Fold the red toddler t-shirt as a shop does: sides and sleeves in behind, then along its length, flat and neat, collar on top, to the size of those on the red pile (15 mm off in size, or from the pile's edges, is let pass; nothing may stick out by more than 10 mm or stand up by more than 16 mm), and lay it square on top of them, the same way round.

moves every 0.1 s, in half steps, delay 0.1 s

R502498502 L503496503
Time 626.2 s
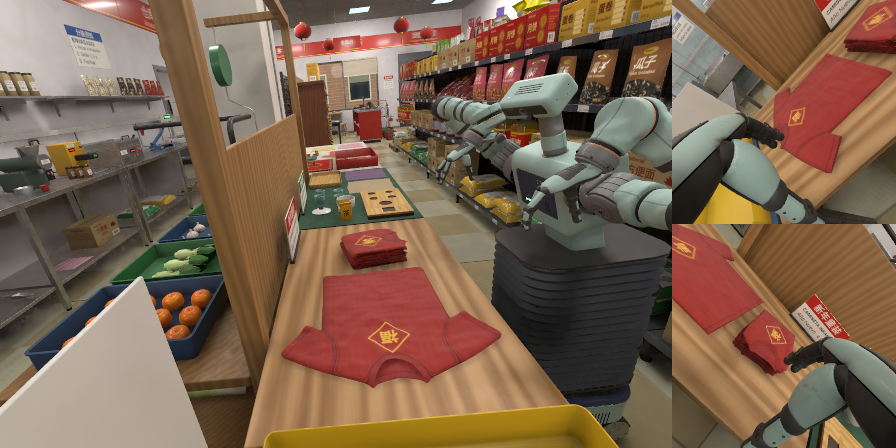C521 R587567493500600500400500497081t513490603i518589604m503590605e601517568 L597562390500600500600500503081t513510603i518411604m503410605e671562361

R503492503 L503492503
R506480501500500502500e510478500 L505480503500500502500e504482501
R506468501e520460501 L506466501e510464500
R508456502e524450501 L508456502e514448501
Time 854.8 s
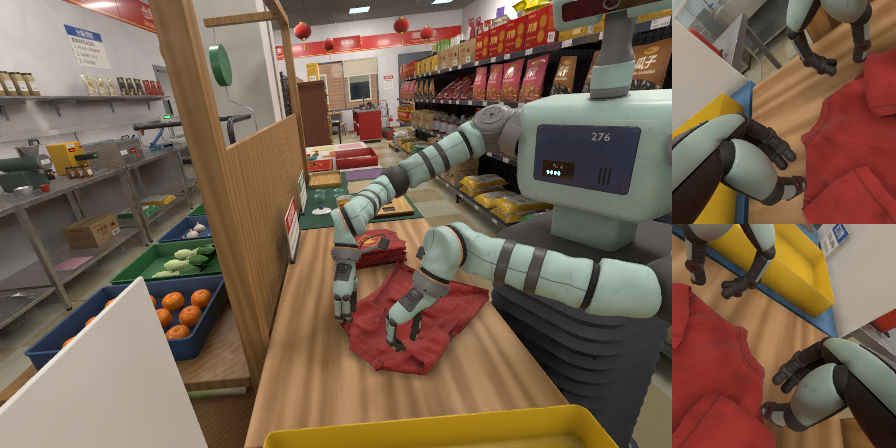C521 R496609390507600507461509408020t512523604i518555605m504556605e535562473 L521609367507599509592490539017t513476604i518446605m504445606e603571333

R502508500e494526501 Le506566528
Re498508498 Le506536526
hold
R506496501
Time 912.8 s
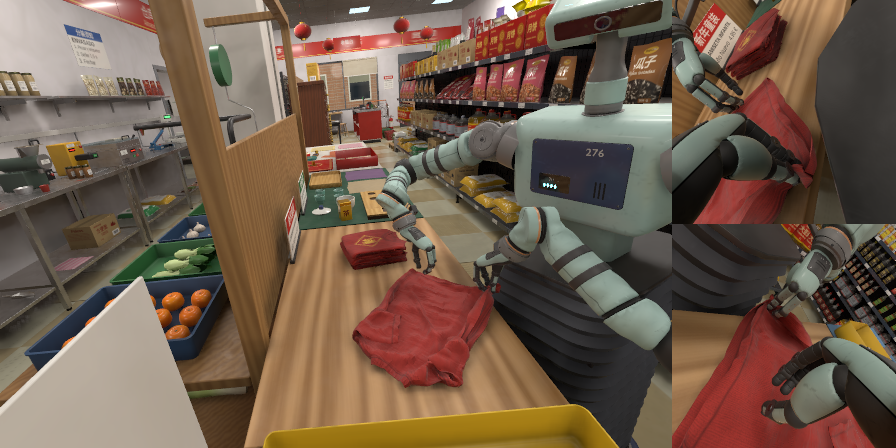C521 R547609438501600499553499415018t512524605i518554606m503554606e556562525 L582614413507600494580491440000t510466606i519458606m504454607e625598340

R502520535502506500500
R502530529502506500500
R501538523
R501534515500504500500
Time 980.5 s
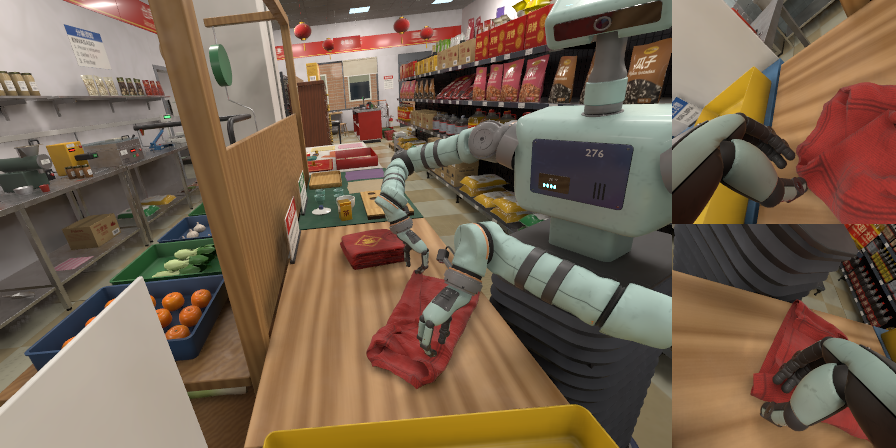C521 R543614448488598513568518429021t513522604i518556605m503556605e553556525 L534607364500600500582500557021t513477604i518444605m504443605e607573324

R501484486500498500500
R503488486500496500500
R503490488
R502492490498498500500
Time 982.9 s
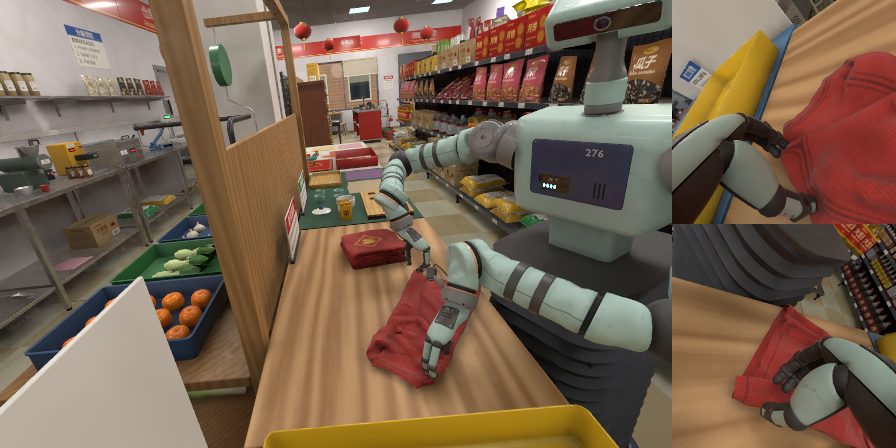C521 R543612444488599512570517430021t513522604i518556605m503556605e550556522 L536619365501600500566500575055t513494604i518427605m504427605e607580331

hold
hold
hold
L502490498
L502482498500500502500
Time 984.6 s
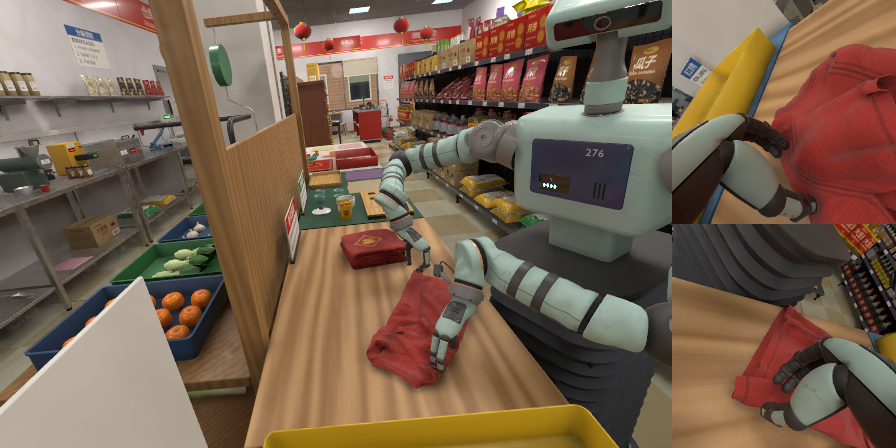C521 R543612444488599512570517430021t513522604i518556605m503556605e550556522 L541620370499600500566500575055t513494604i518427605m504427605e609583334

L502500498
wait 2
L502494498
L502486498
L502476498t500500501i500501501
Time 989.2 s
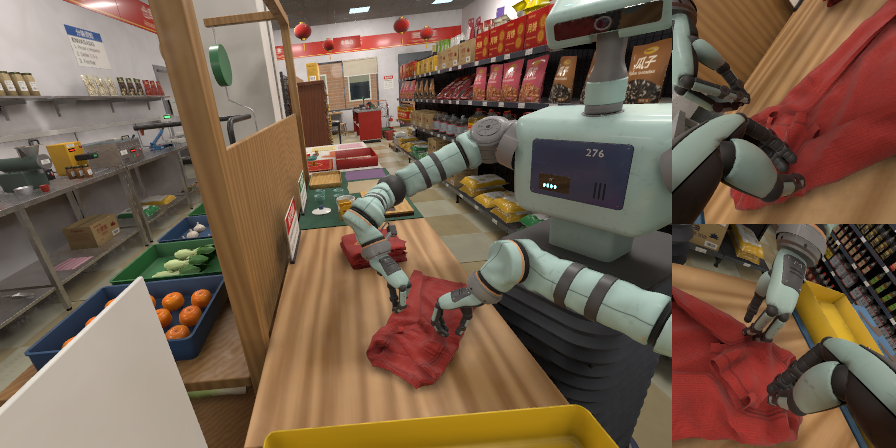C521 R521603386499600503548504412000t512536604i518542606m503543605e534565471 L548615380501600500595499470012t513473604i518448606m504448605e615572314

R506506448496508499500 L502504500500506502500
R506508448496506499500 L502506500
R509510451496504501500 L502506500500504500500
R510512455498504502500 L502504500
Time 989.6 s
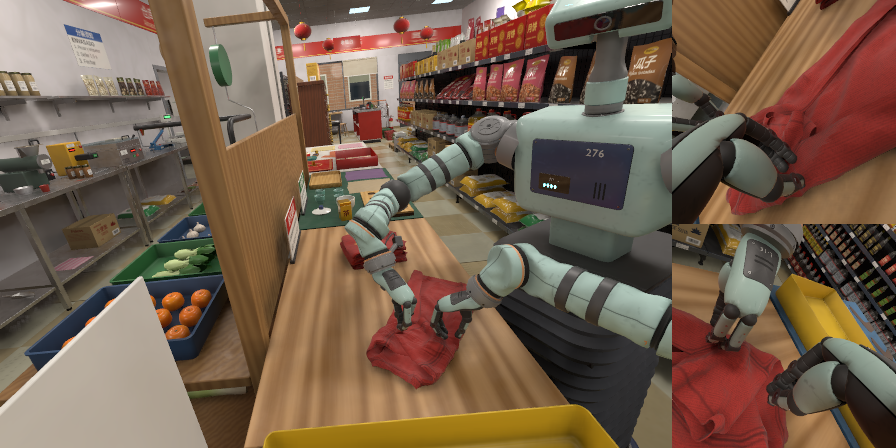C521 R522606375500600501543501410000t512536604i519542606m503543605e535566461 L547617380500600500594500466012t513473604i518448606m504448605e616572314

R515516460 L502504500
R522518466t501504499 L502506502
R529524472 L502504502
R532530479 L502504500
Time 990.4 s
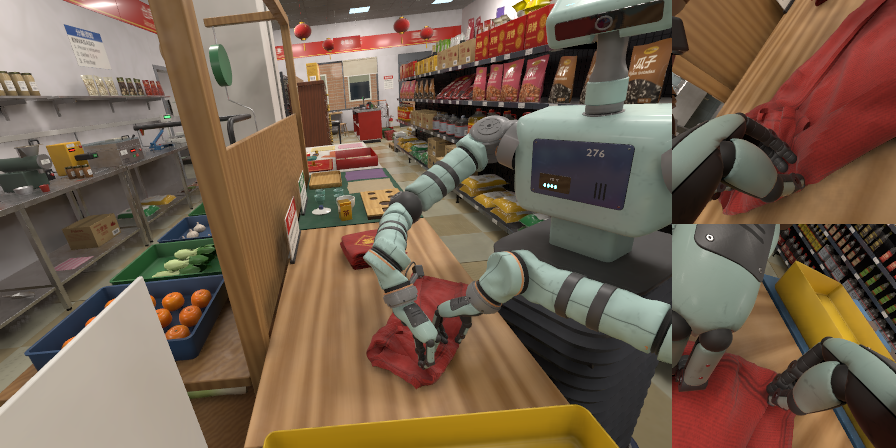C521 R529618364500600501542501409000t512535604i518542605m503543605e540572453 L547620380500600500594500465012t513473604i518448605m504448605e617573315

R504510501t502511496i499492497m500498499
Rt503519493i498488494m501496498
R502498502t504521492i498488494m501495498
hold
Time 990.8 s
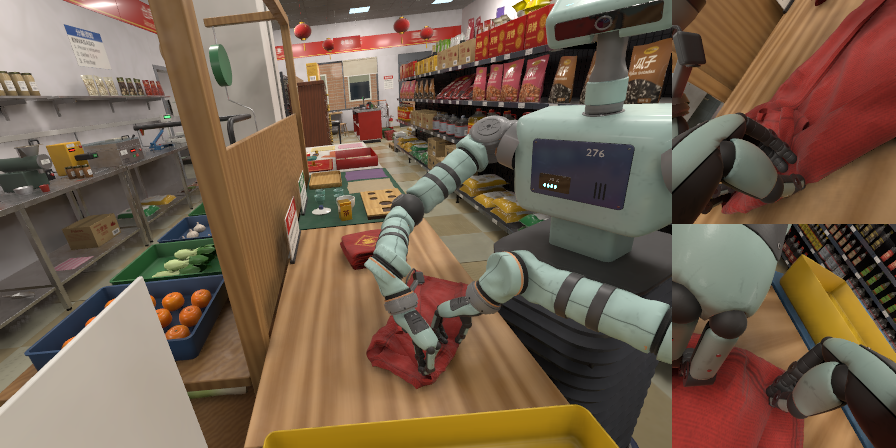C521 R529620364500600500542500409000t511537603i519539604m504542604e541573452 L547620380500600500594500465013t512474604i518448605m504448605e617574315

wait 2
Lt501500500
Lt501499500
hold
R500500502498500500500 L502500502m499500500
R499502504 L501500504
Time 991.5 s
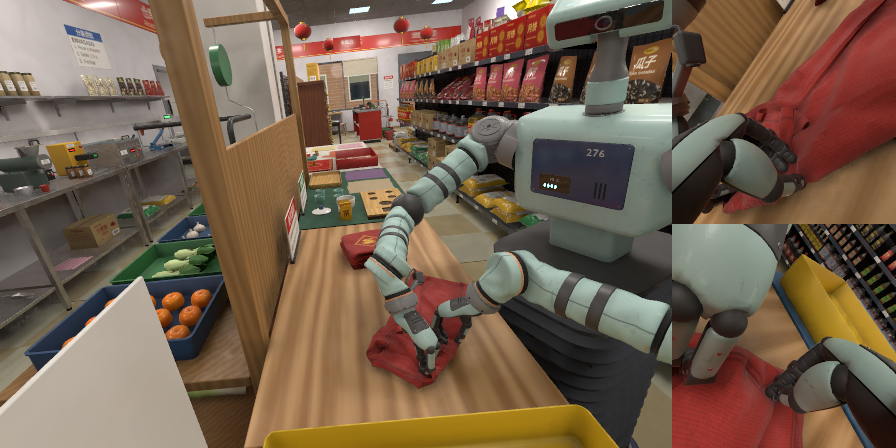C521 R529620364500600500542500409000t511540603i519538604m504543605e541573453 L547620380500600500594500465012t513473604i518448605m504448605e617574315

R499502504
R500502502 L502500502
L505500505
L508500510m501499500
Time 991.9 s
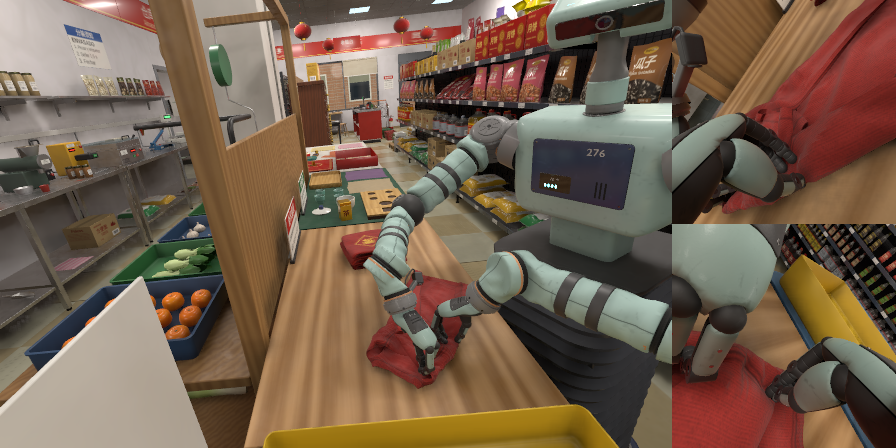C521 R529621364500600500542500409000t511540603i518538604m504543605e541573453 L548620381500600500594500465012t513473604i518448605m503449605e617574315

L509500514t499500500
R500502502500502500500 L511500517
L512500521
L513500524
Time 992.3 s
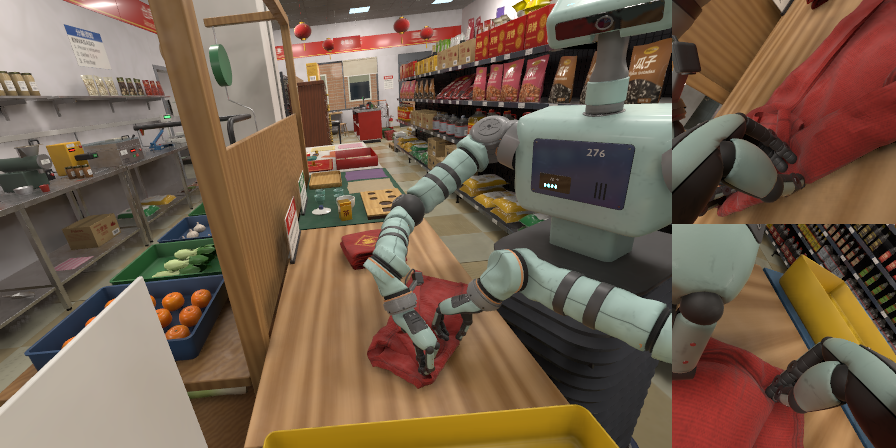C521 R529621364500600500541500409000t511540603i518538604m504543605e541573453 L549620384500600500594500465012t512473604i517448605m504448605e616575317

L515498522t500501501i501500500
L515498522m500500501
L515500524t501500500
L515500524
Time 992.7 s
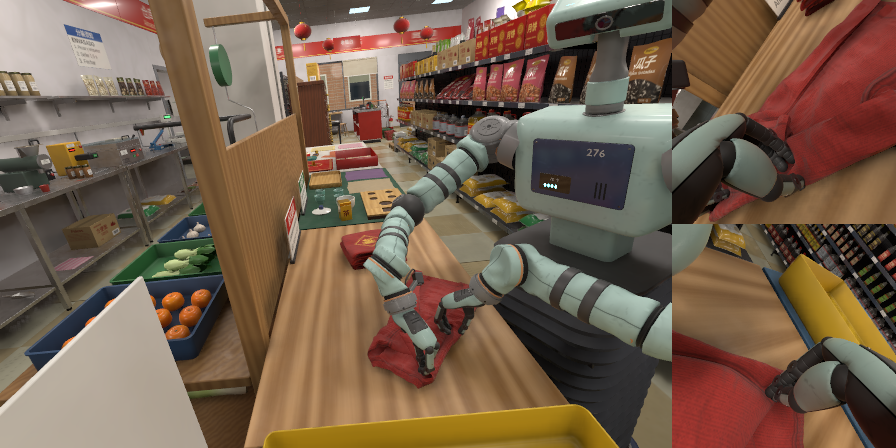C521 R529621364500600500541500409000t511540603i518538604m504543605e541573453 L552620388500600500594500465013t512474605i518448605m504448605e616577319

L515500522
L517498522
L517498522500502498500
L515500522
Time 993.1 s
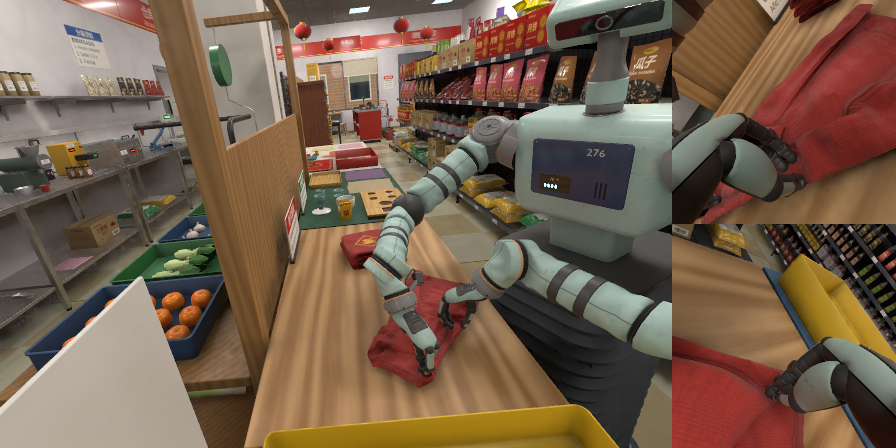C521 R529621364500600500541500409000t511540603i518537604m504543605e541573453 L555620393500600500594500465012t513473605i518449605m503448606e615579321

L514500520498500498500
L514500520i500499500
L511500515
L508500510
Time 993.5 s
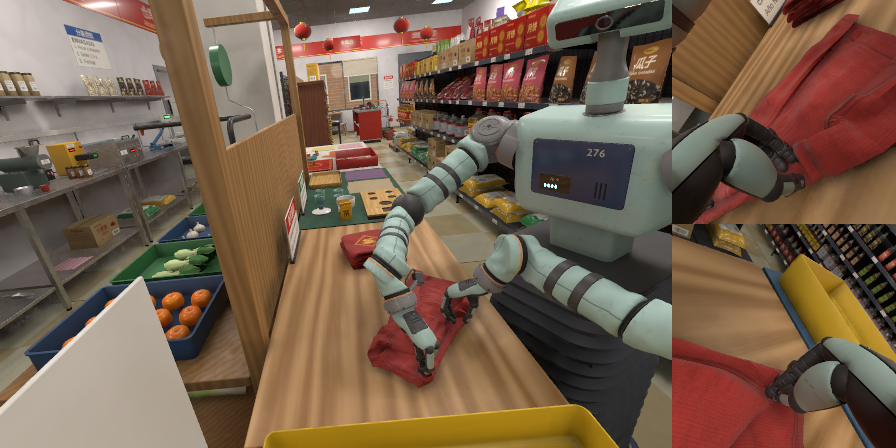C521 R529621364500600500541500409000t511540603i518537604m504543605e541573453 L558620396501600499594499465012t513473605i518448605m503448606e614580323

L506500508
Lt501501500m500500499
Li500501500
hold
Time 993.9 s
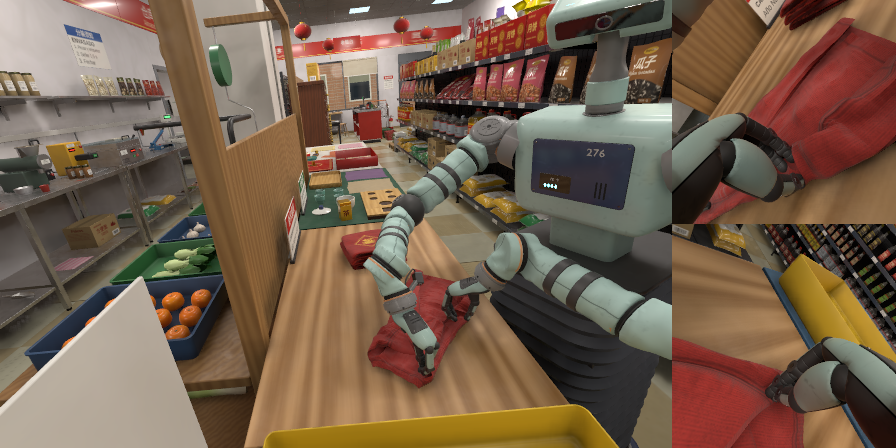C521 R528621364500600500541500409000t511540603i518537604m504543605e541573453 L558620397501600500594499465013t513473604i518448605m503448605e614581323

Lt499500500m500501500
hold
L503500505
L506500508500500498500
L509500512t501500500
L513498515498502498500i499501499
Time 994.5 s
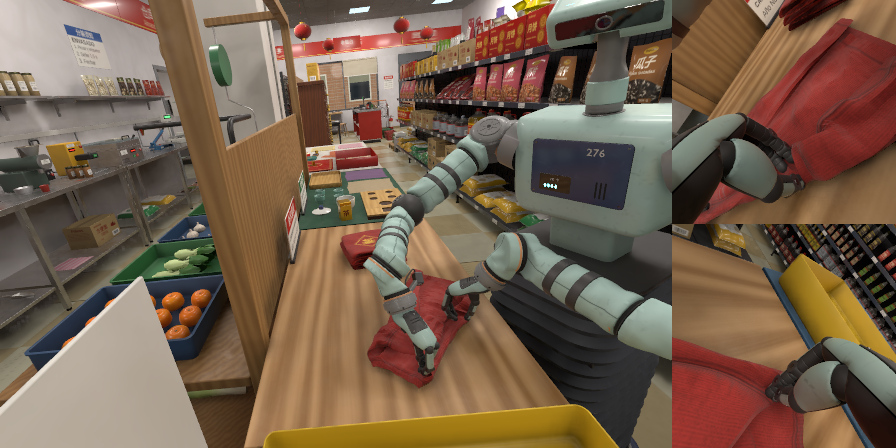C521 R528621364500600500541500409000t511540603i518537604m504543605e541573453 L559620398502600500594498465013t512473604i518448605m503448605e614581324

L514498518499502496500
L516500520499500496500i500501500m501500501e489498512
L514500520
L514498520499500496500
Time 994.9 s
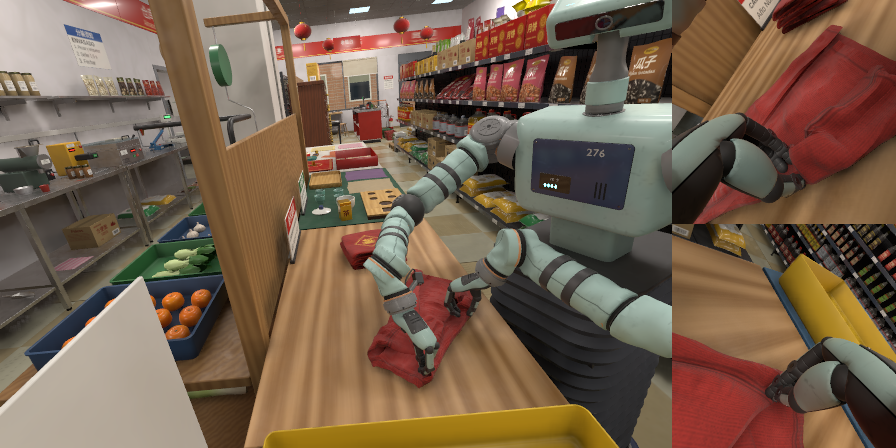C521 R528621364500600500541500409000t511541603i518537604m504543605e541573453 L562620402504600499594496465012t513473604i517449605m504449605e612581326

L514500520
L516500520499502496500i501499500
L516500520499500496500
L516500520499500496500m499500500
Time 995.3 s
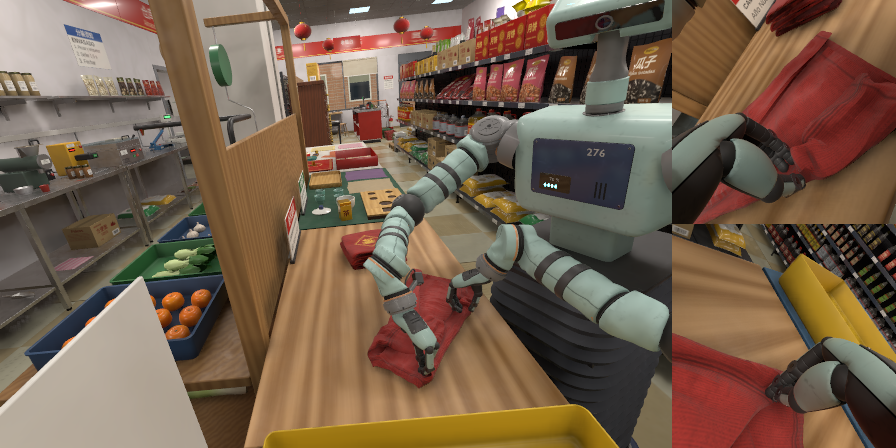C521 R528621364500600500541500409000t511540603i518537604m504543605e541573453 L565620406507600498593493465012t513473604i518449605m504448606e611582330

L514500520497500495500
L514500520497502493500i500499501
L514500520
L512502517499500496500
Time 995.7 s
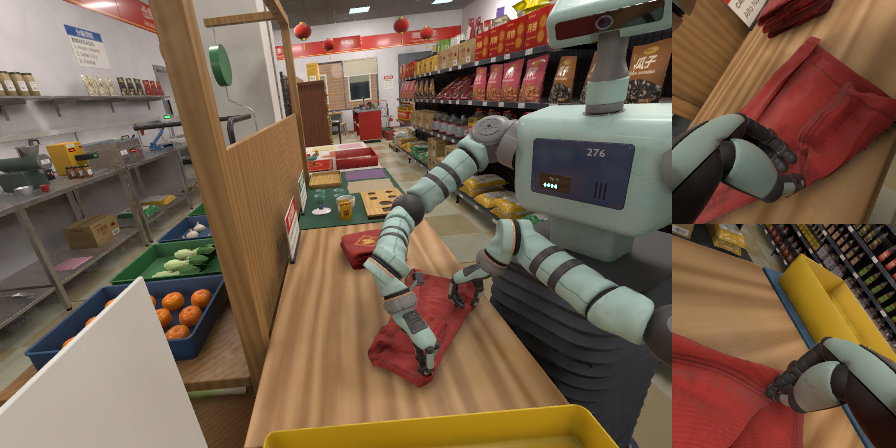C521 R528621364500600500541500409000t511540603i518537604m504543605e541573453 L567619409510599496593490465012t513473604i518449605m503448605e609583333

L511502515i501498501
L510502510
Lm501500500
L505502505
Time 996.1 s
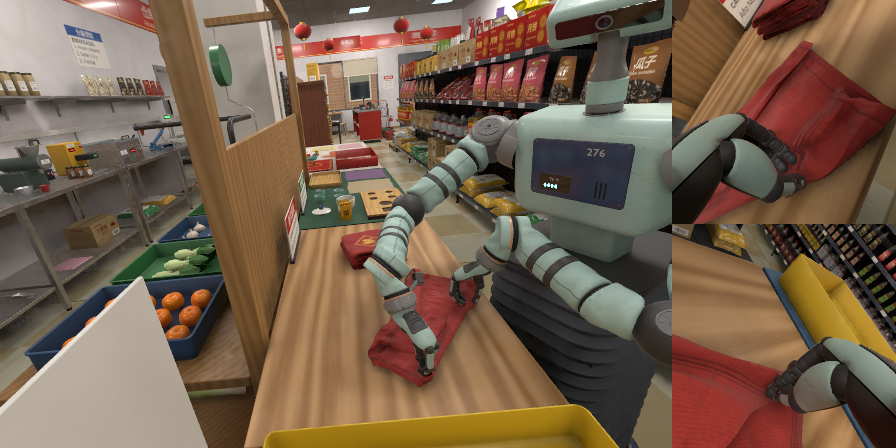C521 R528621364500600500541500409000t511540603i518537604m504543605e541573453 L568619411511599496593489465012t513473604i517449605m503448606e608583334

Li501498501
hold
L503502503i502497500
L502500498501502496500
L500496498
L500488500
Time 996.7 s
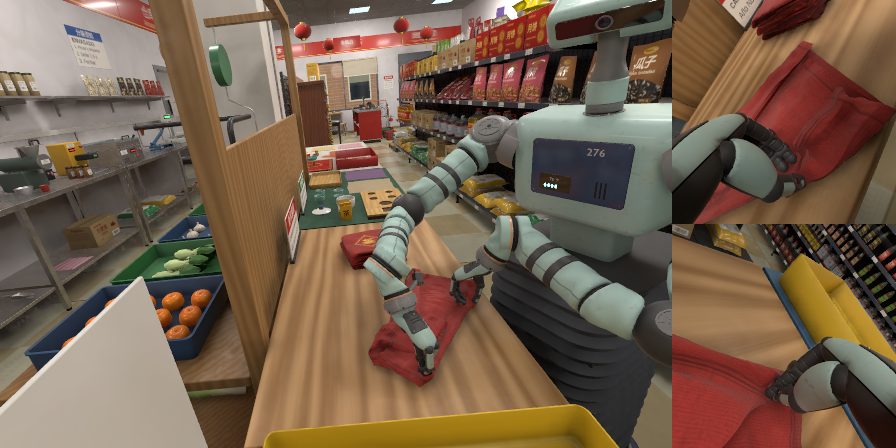C521 R528621364500600500541500409000t511540603i518537604m504543605e541573453 L568619410512599496593487465013t513473604i518448605m504448605e608583334

L502482500498500498500
L502478502499500496500i499501500
L501476504499500496500
L503476507i499502500
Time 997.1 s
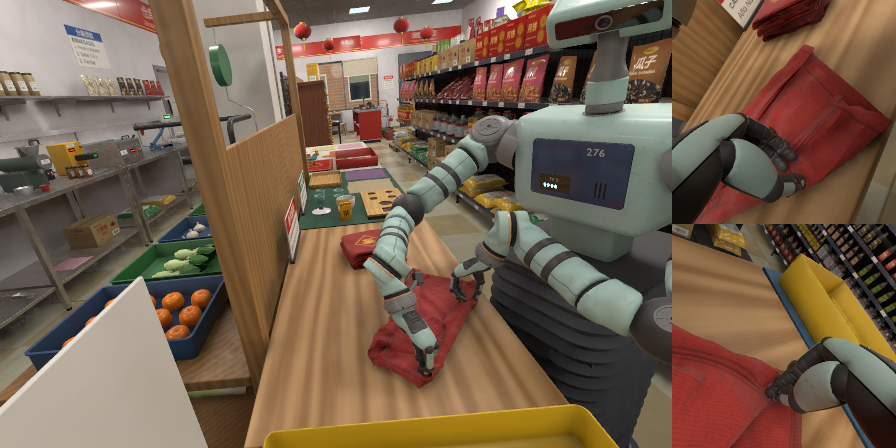C521 R528621364500600500541500409000t511541603i518537604m504543605e541573453 L568616411514599495592485465013t513473604i519447605m504448605e606580335

L506478510
L508482512500500498500
L508484510498500498500
L506486508
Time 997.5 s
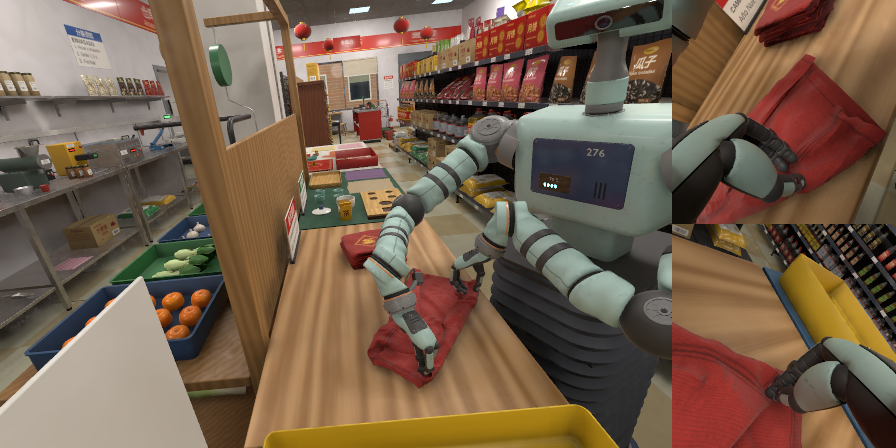C521 R528621364500600500541500409000t511541603i518537604m504543605e541573453 L569612413515599495592484465012t513473604i518448605m504448605e603579336

L505492507
L503496505
hold
hold
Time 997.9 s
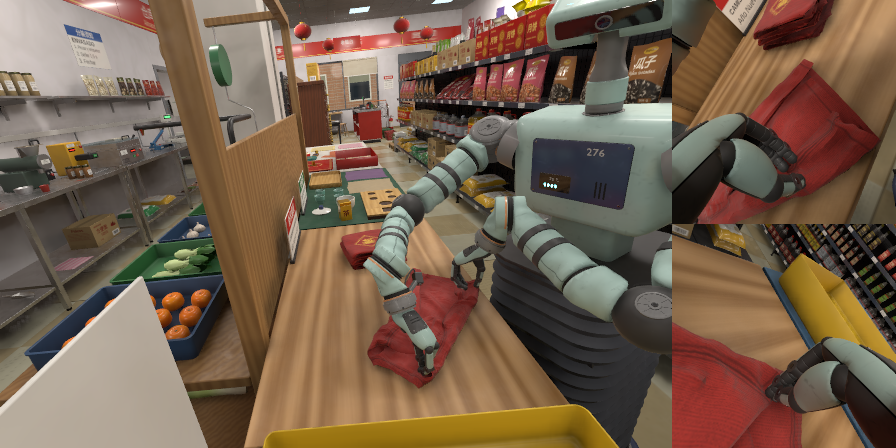C521 R528621364500600499541500409000t511541603i518537604m504543605e541573453 L570611414516599494592483465012t513473604i518448605m504448605e602578337

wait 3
L500498500
hold
hold
R502490500 L503498503
R504478501t503509496i498494497m500498498 L505496503
R504466501502498500500t502495500i500506501m499506499 L505496505500502502500
R503456503t502483502i500517502m499511500 L507496506
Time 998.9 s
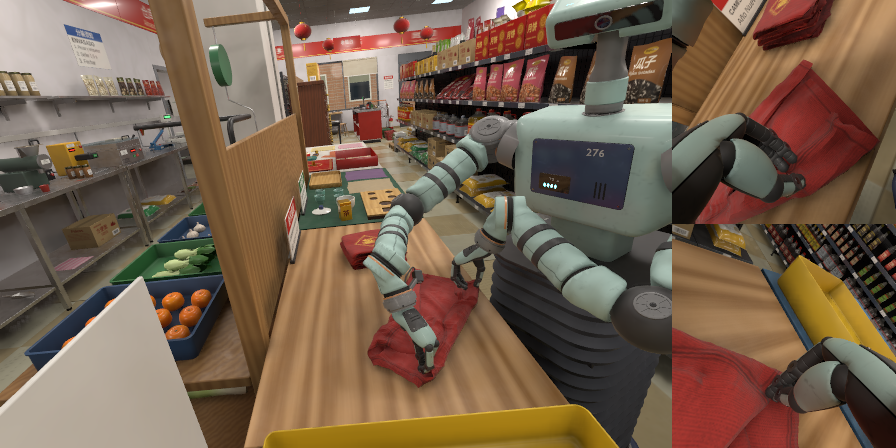C521 R528618364500600500541500409000t510540603i517538604m504545605e540571453 L570610414516599494592484465012t513473604i518448605m504448605e602578338

R500456518502496500500t503481501i501519501m500512500 L508500508502502502500
R498458536502494500500t503484502 L508502508502504500500
R496464552504492501500i500507500 L506504508
R496472563504490501500t500497500 L505504507
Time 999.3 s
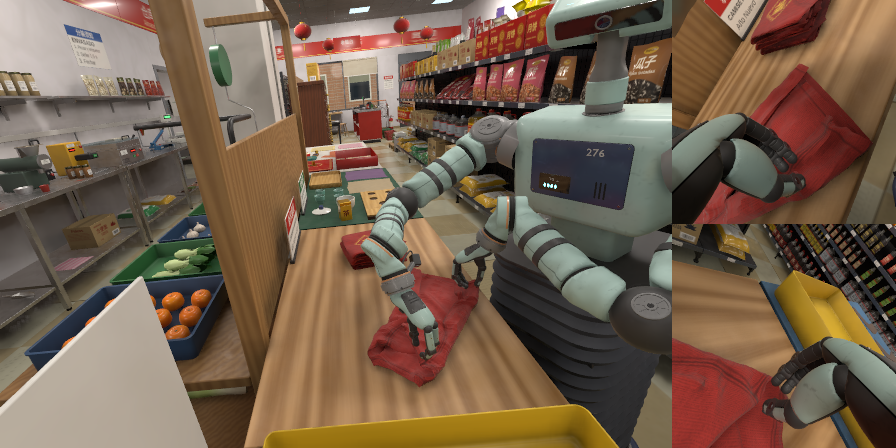C521 R528608372499600502545502411023t513522605i518557605m504557605e536568460 L571611416515599495591484462012t513473604i518448605m504448605e602579339

R498480563504492501500 L505504507
R501486560504492501500 L503502505500502500500
R505490559504492501500 L503502503
R507492559504494501500 L503502503
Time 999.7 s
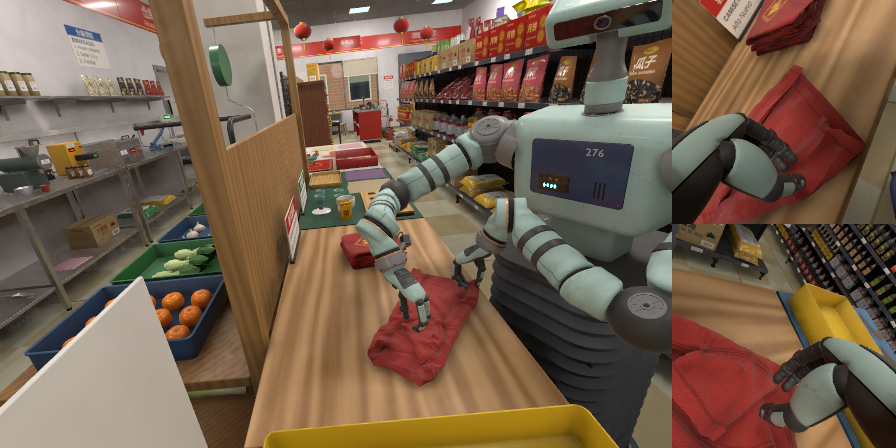C521 R527605384498600504550504414024t513521604i518557605m504558605e534566471 L572612417515599495591484462012t513473604i518448605m504448605e603580339

R509492560504494501500 L505502503500502500500
R511492560504492501500 L505502503
R513496560504492501500 L503502503
R513496558504492501500 L503502503
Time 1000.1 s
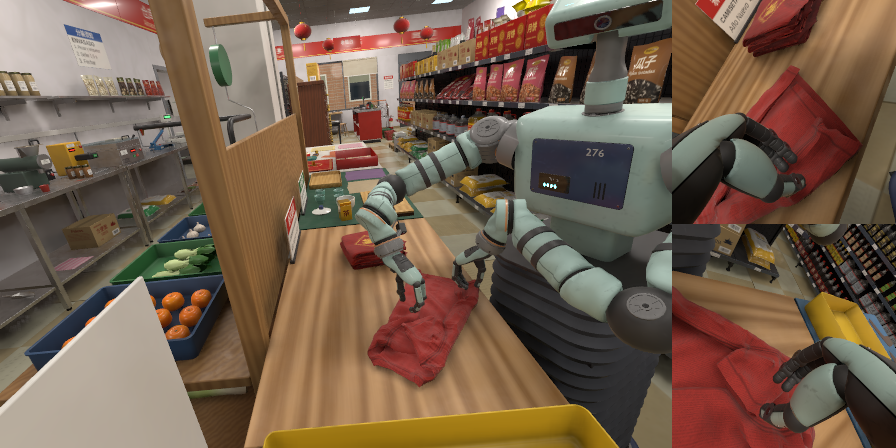C521 R529604397496600506554507416024t513521604i518557605m504558605e535564483 L572613418515599494591484461012t513473604i518448605m504448605e603580340

R513498558506492501500 L504502501
R516500557505492503500 L504502501
R518500555503492503500 L504504501
R522502556504492501500 L505504503
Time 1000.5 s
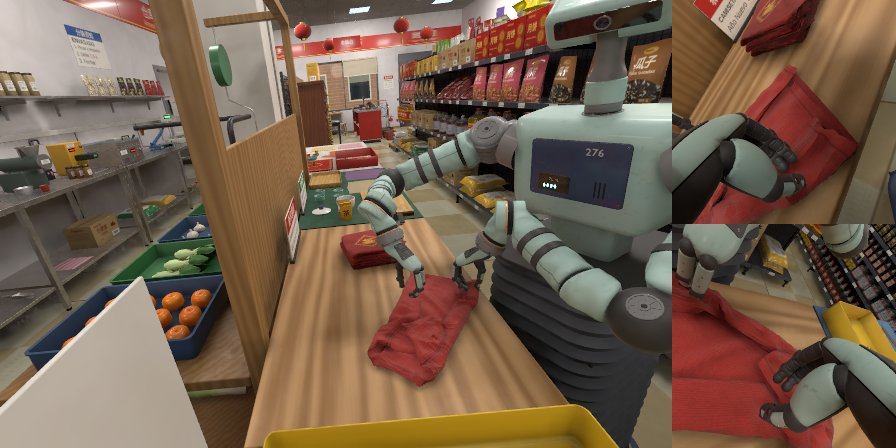C521 R531605410493599508559511420024t513521604i518557605m504558605e537562495 L572614419515599494591484461012t513473604i518448605m504448605e603581340

R524504555504490501500 L505504503
R524506555503490503500 L504506501
R527506553505492503500 L502506498
R527506553506492501500e521498542 L502506498
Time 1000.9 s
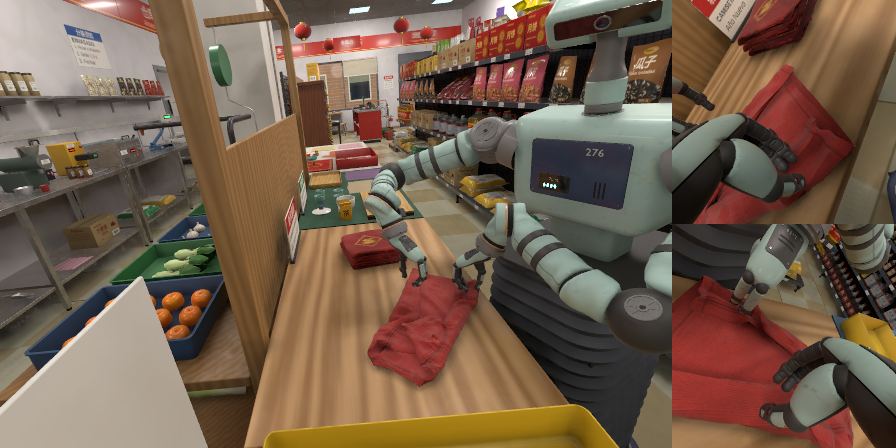C521 R536606423491599510564514424024t513521604i518557605m504558605e540560505 L573616419515599494591484461012t513473604i518448605m504448605e604582340

R527510553504492501500e523500542 L502506498
R530514550503492503500 L502508500
R529516544503492503500 L502508500
R525516534505492503500 L502508498
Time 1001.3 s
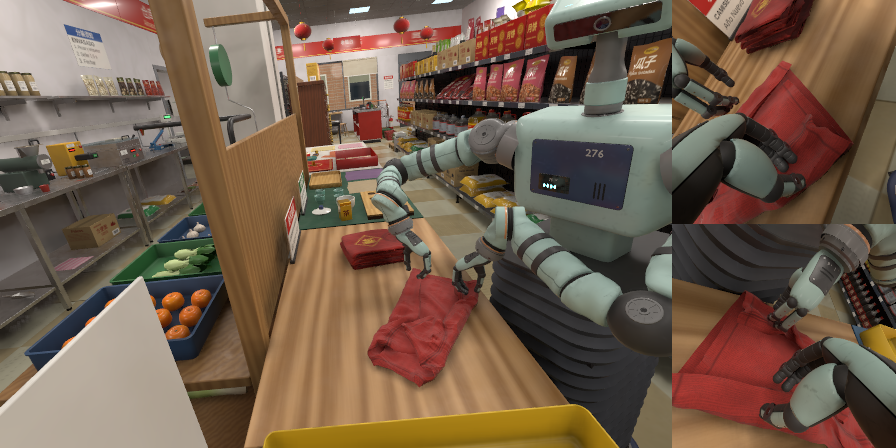C521 R542609434488599512568517429024t513521604i518557605m504558605e546560515 L573618419515599494591484461012t513473604i518448605m504448605e604583341

R519518523505492503500 L502506498
R515516514505494503500 L502504498
R509508506 Lm499500500
hold
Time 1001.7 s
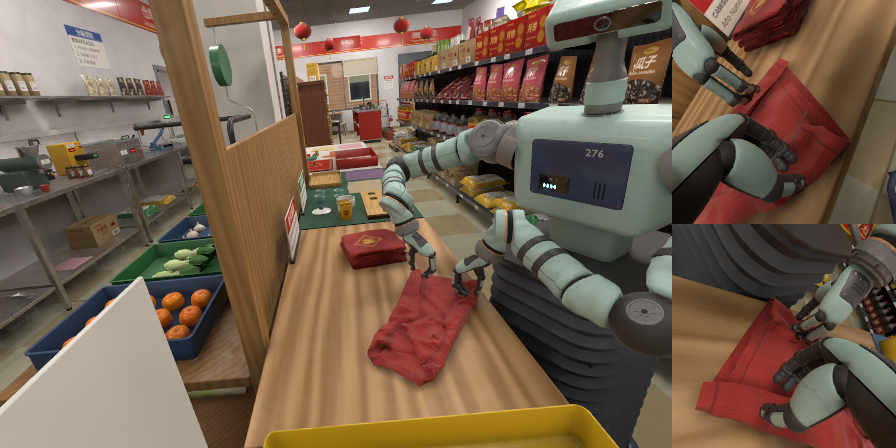C521 R545613439485598515571521433024t513521604i518557605m504558605e547560517 L573620419515599494591484461012t513473604i518449605m504449605e605584340

Lt499500500
Lm500499500
Li500499500
R504498501498496500500
R505500503497492497500
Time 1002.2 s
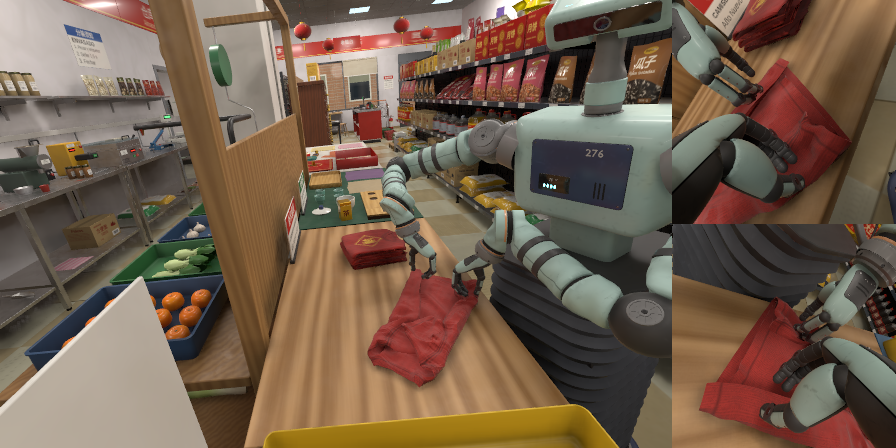C521 R545613439485598514572520434024t513521604i518557605m504558605e547560517 L573620419515599495591484461012t512473604i518449605m503449605e605584340

R507504506495490495500 Li499498500
R508508508493488494500 Lt501500500m500499501
R506510508494488492500
R503514505494488490500 Lm500498501
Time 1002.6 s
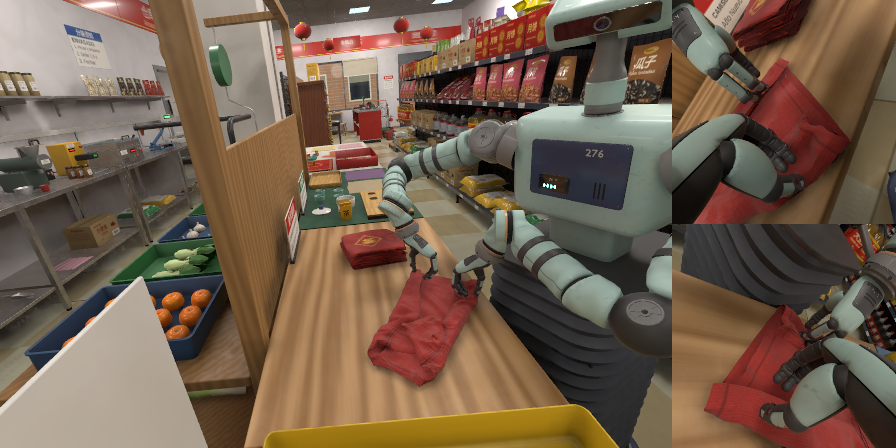C521 R546616441489599508578514439024t513521604i518557605m504558605e549561518 L573620419515599494591484461012t513473604i517448605m503449605e605584340

R502514502492492490500 Li500499501
R502514502492496490500 Li501499501
R500510502495498493500
R500506500497500495500
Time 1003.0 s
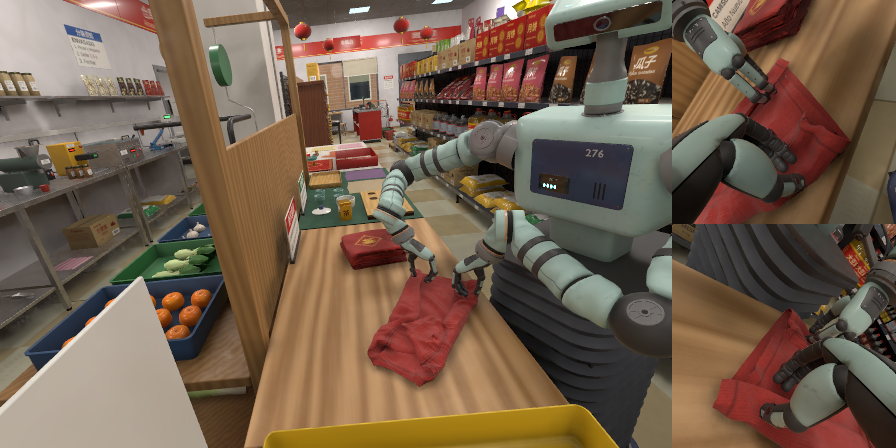C521 R546619441496600503582505442024t513521604i518557605m504558605e551564518 L573620419515599494591484461012t513473604i518449605m503448605e605584340

hold
Li500498501
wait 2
R500498500t500505500i500495500m500496500
R500500502498498500500
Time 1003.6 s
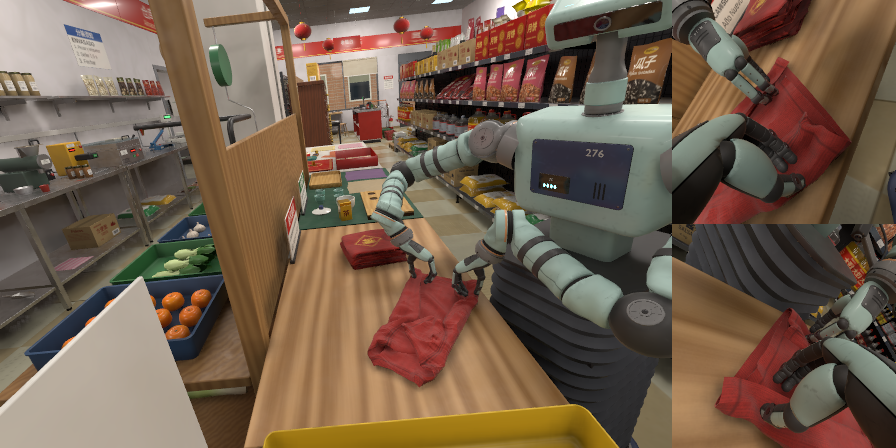C521 R546620441497600502581504442024t513521604i518557605m504558605e551564518 L573620419515599494591484461012t513473604i518449606m503448605e605584340

R500500502t500505500i500495500m500496500
R500498502t500504500i500495500m500496500
R498496502t500504500i500495500m500496500 Lm500498501
R498498502t500504500i500495500m500496500
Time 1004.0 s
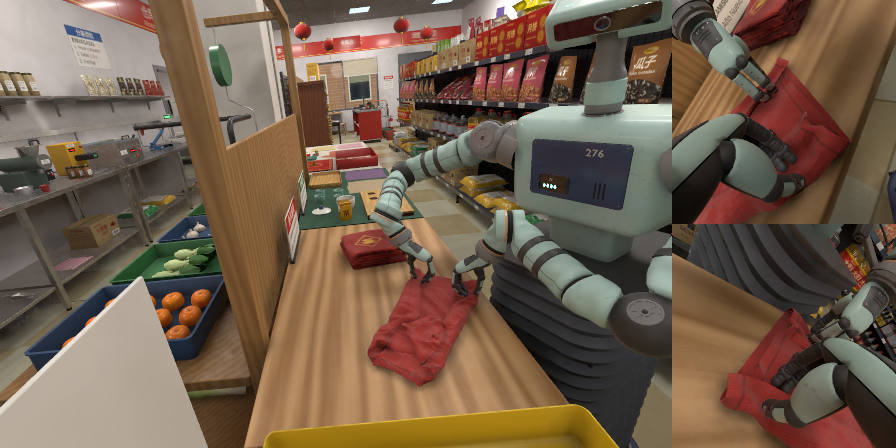C521 R545620442497600501582503443011t513527604i518550606m504552605e551564519 L573620419515599494591484461012t513473604i518449606m503448605e605584340

R497498503t500504500i500494500m500495500 Lt500500501i500497500
R497498503t500504500i500494500m500495500
R497498503t500504500i500494499m500495500
R498496502t500504500i500494498m500495500
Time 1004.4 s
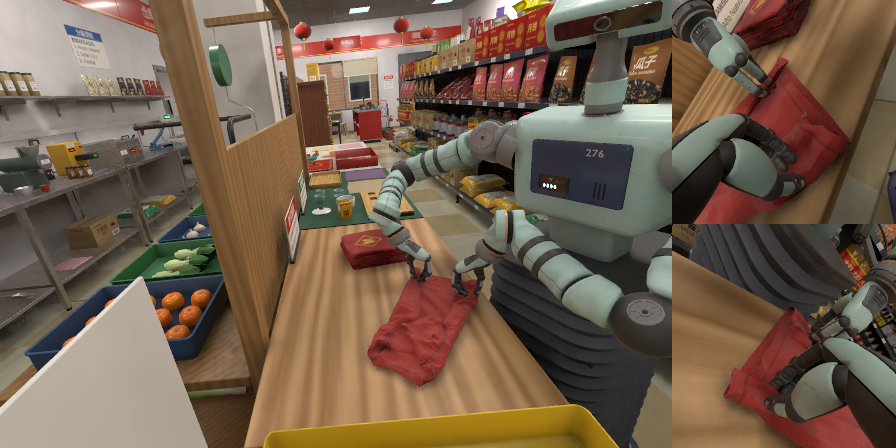C521 R545620442497600501582503443002t513531604i518545606m504547605e551564519 L573620419515599494591484461013t513473605i518448605m504448605e605584340

R498498502t500505500i499494498m500495500 Lt500500499
Rt500506500m500495500
Rt500507500m500494500
Rt501507498i499496499m500497499 Li501498501
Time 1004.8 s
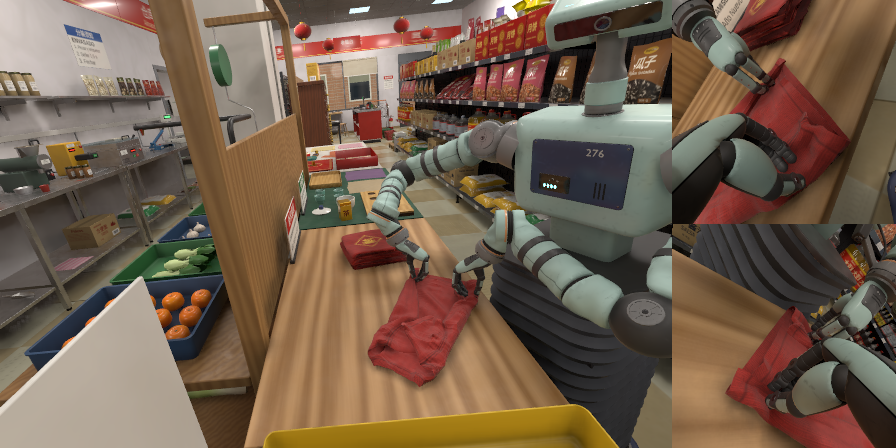C521 R544620443497600501582503443000t512532606i518543606m504543607e551564519 L573620419515599494591484461012t513473604i518448605m504448605e605584340

Rt501514495i499491497m500494497
Rt502522492i498485494m500491495 Lm500499501
Rt502523492 Lt499500500
Ri498486494
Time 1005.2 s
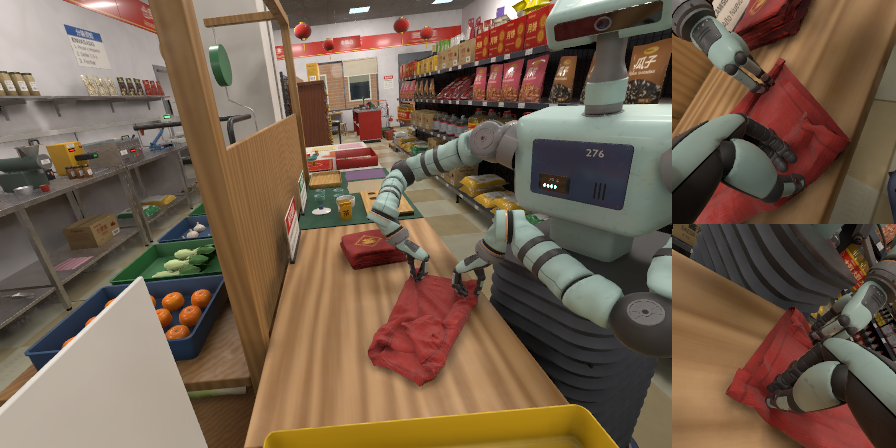C521 R544620443497600501582503443000t512533606i519542605m502541606e551564519 L573620419515599494591484461012t513473604i518448605m504448605e605584340

hold
Li500498500
hold
Lt501500500
Rt503522492m502492497
R502496498500502500500 Li500498501
R502492498
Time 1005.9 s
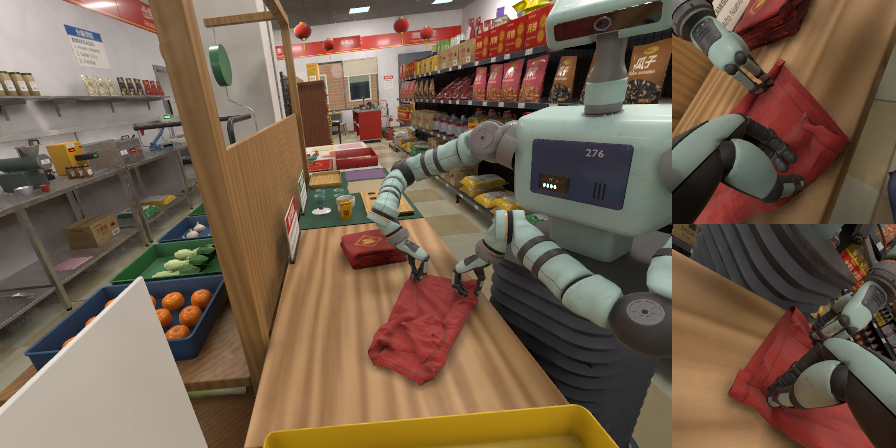C521 R544620443497600501582503442000t512534606i516542605m502540606e551564519 L573620419515599494591484461012t512473604i518448605m504448605e605584340

R501490496502500500500m502493496 Lm499498501
R503488497502500500500
R505486497502500502500
R505486495503500505500 Li500498501
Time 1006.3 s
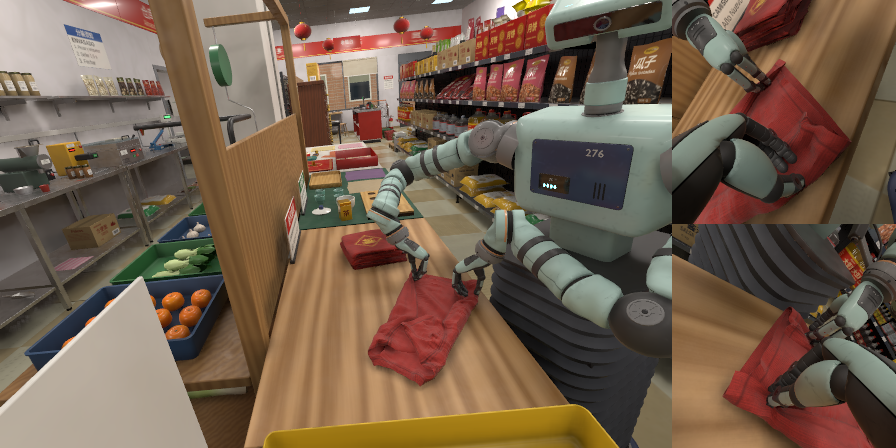C521 R544618442497600502581504442000t512535606i516542605m502540606e550562519 L573620419515599494591484461012t513473604i518448605m503448605e605584340

R505488495
R505492497502500502500 Lt500500501
R504494499 Lm500498500
hold
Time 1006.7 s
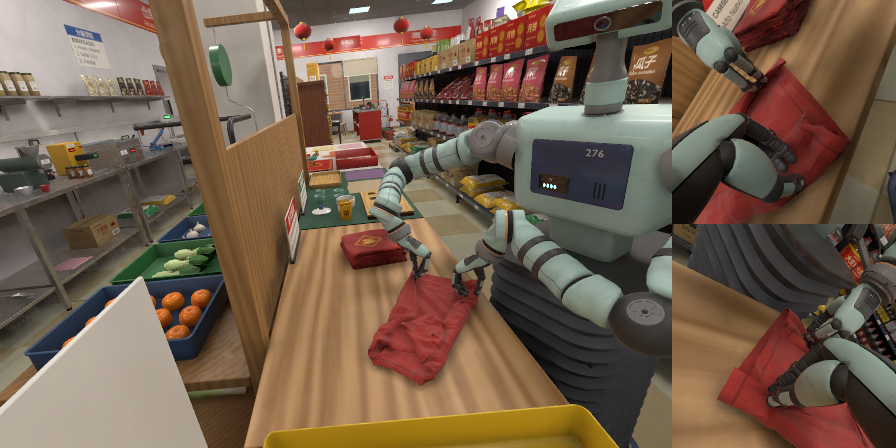C521 R545616442495600504581507442000t512535606i516542605m502540606e550562519 L573620419515599495591484461012t513473605i518449606m503448606e605584340

Lm501498500
hold
Lt501500499
Li500497500
L504496499t500493500i500505500m500504501
R502492498 L504486499498502500500t500495500m500504500
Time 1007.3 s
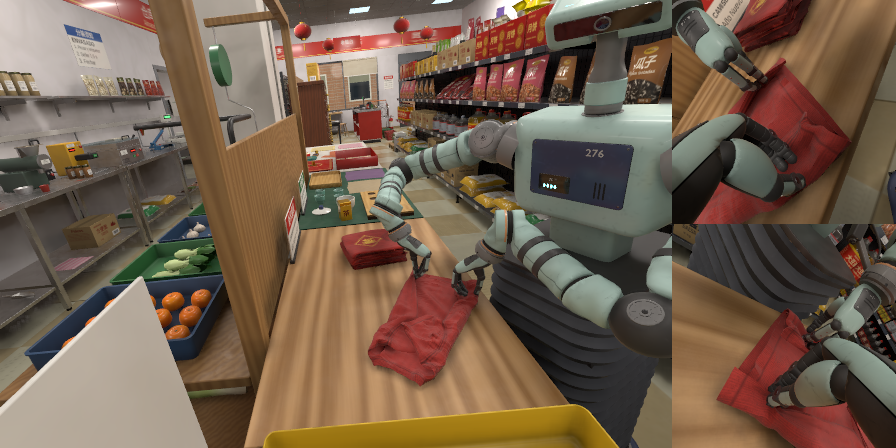C521 R545616442495600504581506442000t512535606i516542605m502540606e550562519 L573619419515599494591484461008t513470605i518450606m504449606e605584340

R502488498502500500500 L503474497t500495500i500506500m500505500
R504486499 L501466494500500502500t500494500i500507500m500506500
R506486499 L499464487500498502500i500506499
R507486497502500502500 L493464478500496502500t500494500i500507499m500506500
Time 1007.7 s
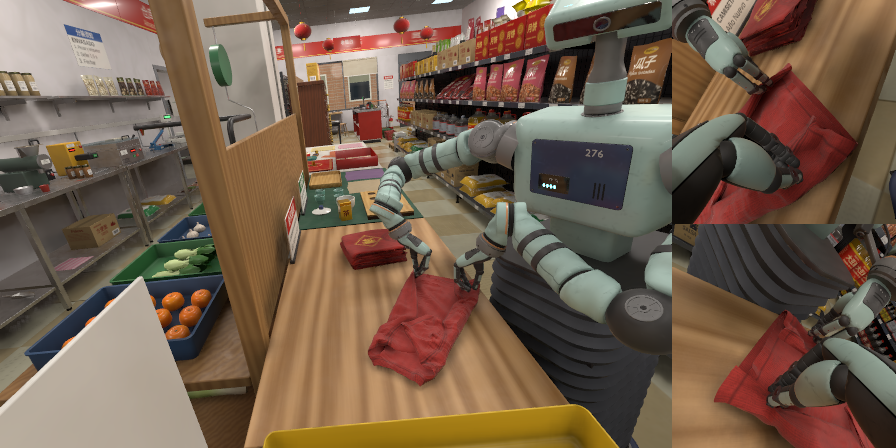C521 R545614442495600505581507442000t512535606i516542605m502540606e549560519 L572613418514599494591485461000t513466605i518456606m504455606e603581339

R507486497 L480466469502492502500t500493499i500506498m500506499
R507488495 L472472461502488502500t500495498i499503499m500501499
R507490495500500502500 L467478456501488504500t500498499i499500500m500501500
R509494496502500502500 L465484457501490504500
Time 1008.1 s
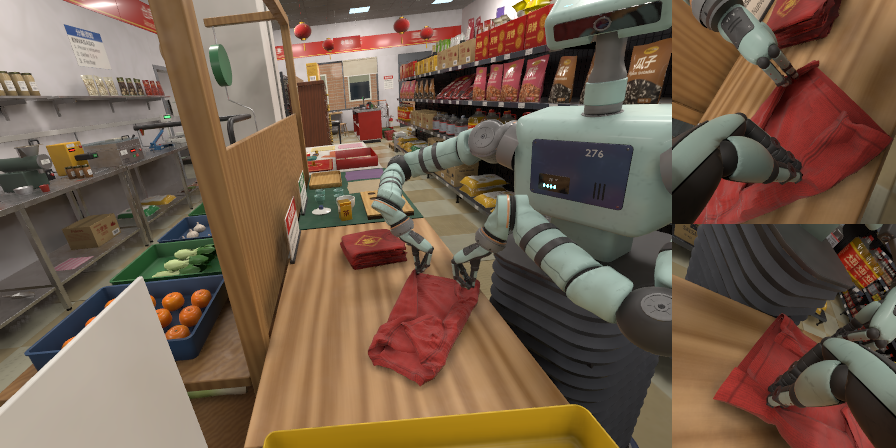C521 R546612441493600505581508442000t512535606i516542605m502540606e549559519 L566608410512599496594487467000t512465606i518458605m504458605e603577334

R509496496502500502500 L466488461501490504500t501495498i500502499m500502499
R509496496502500502500 L465490463499490504500t501496498i500502499m500501499
R509494496502500502500 L463492465499490504500t501497499
R510496494502500502500 L462494467501490504500t501496499
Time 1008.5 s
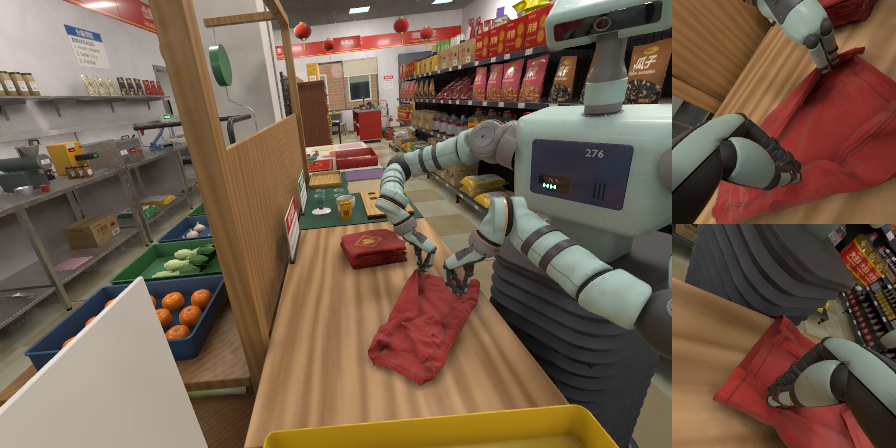C521 R547612440492599506581511442000t512535606i516542605m502540606e548559518 L558606402510599497596489475000t512466605i518459605m504458605e604575329

R510496494502500502500 L461494466501490504500t501495499
R510496494502500502500 L461496466501492504500
R510496494503500505500 L460496470501492504500
R509498496 L460496470501492504500
